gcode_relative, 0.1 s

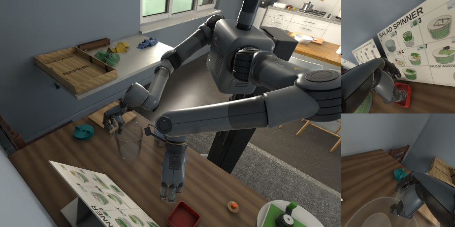R 581 189 115, 1 21 -98, 88 -47 -9, 39, tips 16 17 124, 26 71 125, 6 73 125, -14 64 121. L 369 496 169, 0 0 -100, -6 -100 0, 38, tips 16 -19 124, 26 -74 124, 6 -74 125, -13 -40 66. Base. Camera 436 794 747, -12 -75 -65, -99 8 10

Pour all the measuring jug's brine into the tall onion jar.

T1 G91 G1 X0.0 Y0.0 Z0.0 A0.0 B0.0 C0.0 S23.7
